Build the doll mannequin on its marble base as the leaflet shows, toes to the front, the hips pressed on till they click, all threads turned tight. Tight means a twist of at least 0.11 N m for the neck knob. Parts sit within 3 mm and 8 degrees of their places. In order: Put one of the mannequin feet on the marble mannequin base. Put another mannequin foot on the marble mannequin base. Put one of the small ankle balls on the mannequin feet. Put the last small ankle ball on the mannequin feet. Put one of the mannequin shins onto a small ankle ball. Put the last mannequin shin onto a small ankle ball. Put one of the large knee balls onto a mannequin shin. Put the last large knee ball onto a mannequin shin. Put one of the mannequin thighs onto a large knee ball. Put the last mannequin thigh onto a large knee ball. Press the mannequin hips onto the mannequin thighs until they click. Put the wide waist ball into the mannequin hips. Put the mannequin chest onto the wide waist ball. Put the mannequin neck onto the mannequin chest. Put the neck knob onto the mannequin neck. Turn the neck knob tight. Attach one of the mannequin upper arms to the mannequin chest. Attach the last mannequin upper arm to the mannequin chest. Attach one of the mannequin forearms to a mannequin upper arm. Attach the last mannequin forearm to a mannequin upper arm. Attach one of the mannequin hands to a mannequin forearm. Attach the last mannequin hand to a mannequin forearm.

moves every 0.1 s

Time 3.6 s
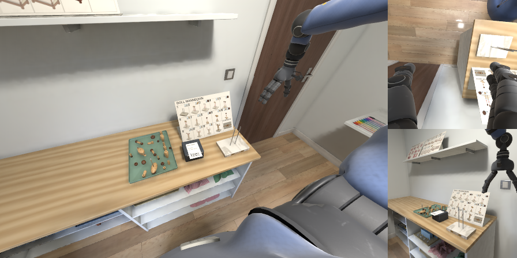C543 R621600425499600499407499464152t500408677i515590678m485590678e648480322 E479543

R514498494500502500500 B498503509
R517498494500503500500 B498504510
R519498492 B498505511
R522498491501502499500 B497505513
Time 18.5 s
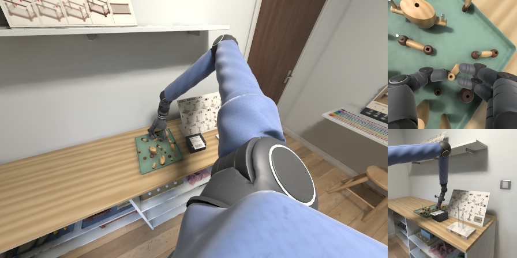C540 R427678427468591472414485548021t500478658i515521660m485521660e534526415 E444540

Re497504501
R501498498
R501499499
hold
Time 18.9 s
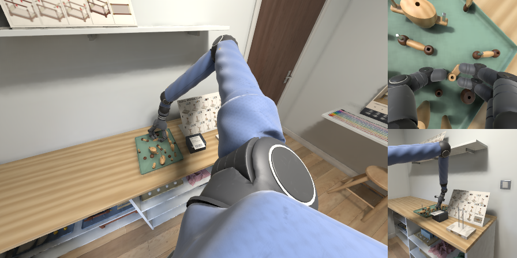C540 R427679427468590472414484548021t500478658i515521660m485521660e534527415 E444540

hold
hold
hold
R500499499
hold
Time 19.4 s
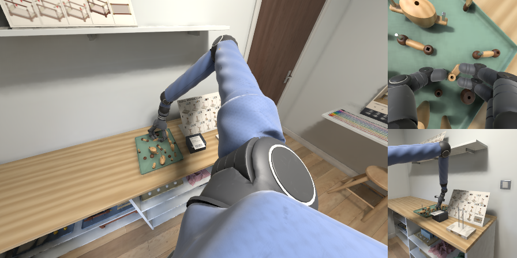C540 R427679427468590472414485548021t500478658i515521660m485521660e533527415 E444540

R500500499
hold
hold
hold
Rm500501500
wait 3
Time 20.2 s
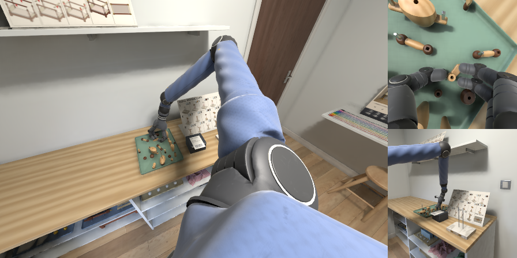C540 R427679427468590472414484548021t500478658i515521660m485521660e533527415 E444540

R501496497506501497500
R501495497512503494500t500504500i500496500m500496500
R500495497509502495500t500505500i500495500
Ri500495500m500495500
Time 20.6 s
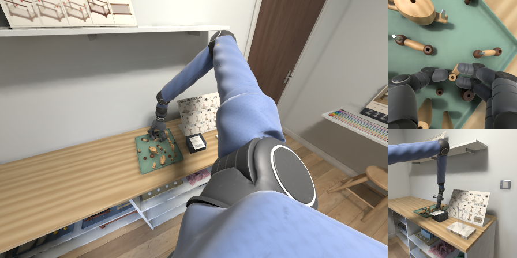C540 R428678427473595483414484548014t500481658i515517660m485518660e531523414 E444540

R500498499t500503500i500495500m500495500
Rt500503500i500495500m500495500
Rt500503500i500495500m500495500
Rt500498500i500495500m500500499
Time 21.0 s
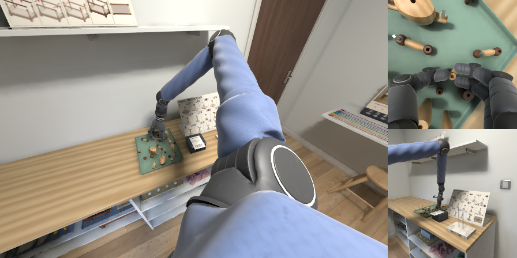C540 R427678427473595483414484548008t500483659i515512660m485515661e530522414 E444540

Ri500495500m500500499
Rt500501499i500500499m500498499
Rt500504499i500500499m500497499
Rt500504499
hold
Rm500496499
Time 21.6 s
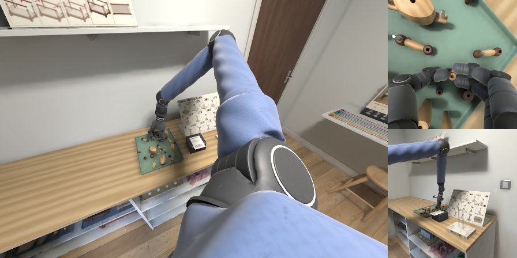C540 R428678427473595483414484548007t500483659i515510659m485515660e530522414 E444540

hold
Rm500496498
hold
hold
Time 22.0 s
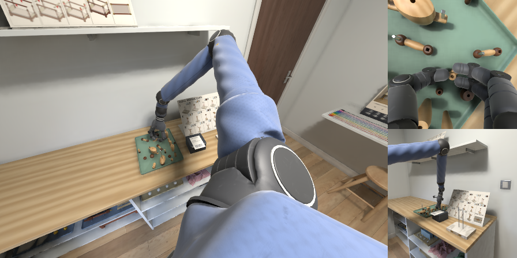C540 R428678427473595483414484548007t500482659i515510659m485515661e530522414 E444540

R502487499
R507473499
R519463499500496501500
R532460499500492500500e538487493
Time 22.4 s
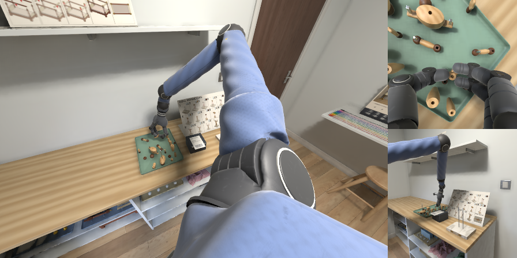C540 R434667427473595482412483545007t500482659i515510659m485515661e539518412 E444540

R540464500500489500500e541492493
R545471501500487499500e538494492
R549477501499485499500e534493491
R551482501500483499500
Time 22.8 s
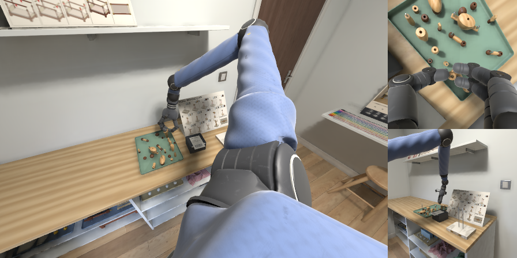C540 R453655428476594477405482526007t500482659i515510659m485515661e558514408 E444540

R553483501500481499500
R556485501500479499500e525494490
R557485502500478498500t500503499i500499500m500497499e532508492
R556486501500478498500e531516494
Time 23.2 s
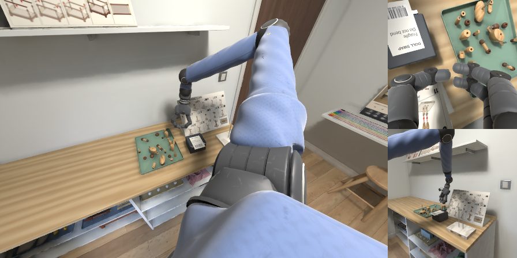C540 R478649429484595472402482495002t500486658i515509659m485512659e576514403 E444540

R545488500499481498500t500504501i500497501m500497501e517505495
R523493499500490498500t500504501m500497501e499494498
R506497499500497498500t500504501m500496501
Rt500500499i500499500m500500501
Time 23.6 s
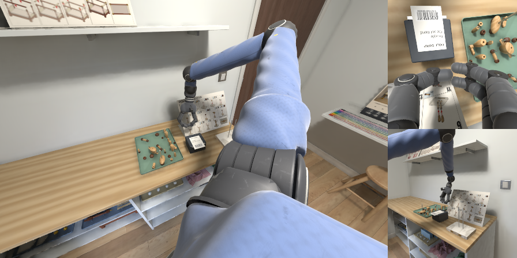C540 R486647429488595470403482482000t500490659i515507660m485508660e581515401 E444540

R500498499500500500500t500502498i500498498m500498499
R498497497501497501500i500498499
R495495493501492500500
R491496490501483500500t500501500
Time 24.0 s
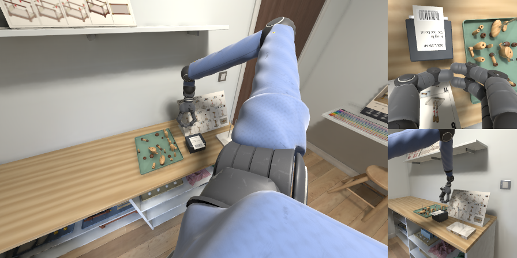C540 R484646428491595470405482473000t500491657i515505659m485507659e578513401 E444540

R488500489502473500500
R488503490503466501500
R489504490503462502500
R490504490503460502500
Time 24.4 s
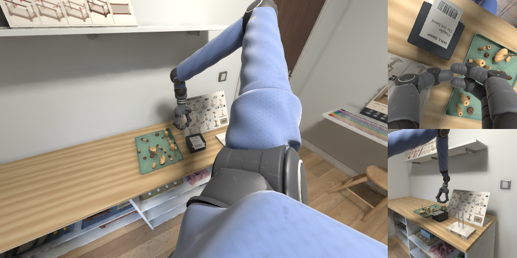C540 R480649424505596472433483428000t500491657i515505660m485507659e559501403 E444540

R491504491503459502500
R491504491503460503500t500499500i500500499m500501500
R492504491502460503500t500494501i500507501m500506501
R493504491501459504500t500488502i500514501m500513501
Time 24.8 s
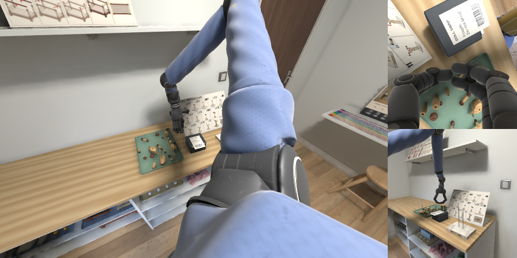C540 R477651421516597482489484402000t500488658i515509660m485510660e539491402 E444540

R493503492501459504500t500487501i500516501m500514501
R493503491501460504500
R492504491500460503500m500505500e483498499
R493504491499460503500e490503502
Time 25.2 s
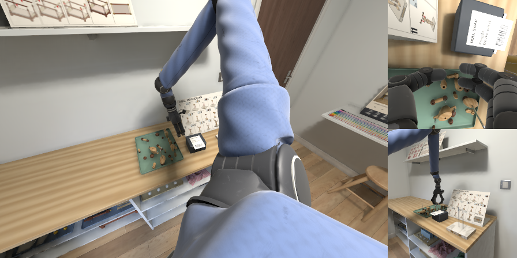C540 R473654418518598493550484415023t500477659i515522660m485522660e529486400 E444540

R493505492498460503500e495505503
R493504492498459503500e500509505
R493505491498459503500e497506503
R493505491498460502500e498507504
